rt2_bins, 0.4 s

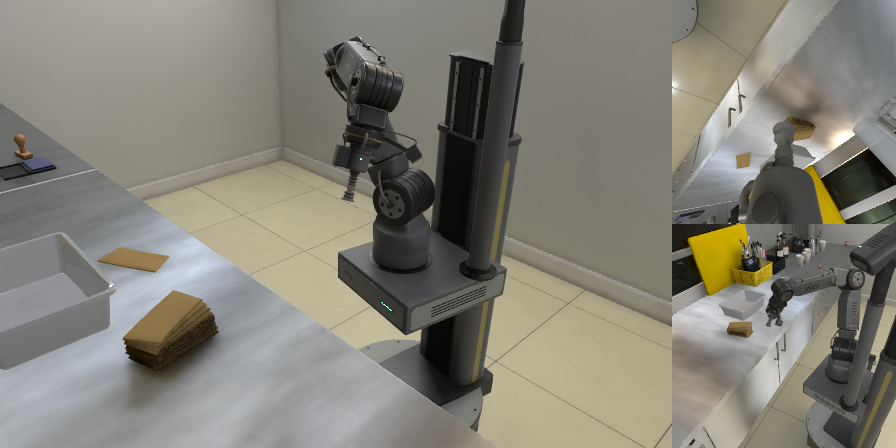R 362 211 222, 37 13 -92, 36 89 27, 40. Base. Camera 854 954 630, -47 -75 -45, -85 53 0

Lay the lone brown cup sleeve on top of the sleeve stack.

0 176 70 115 138 128 73 0 128 128 128
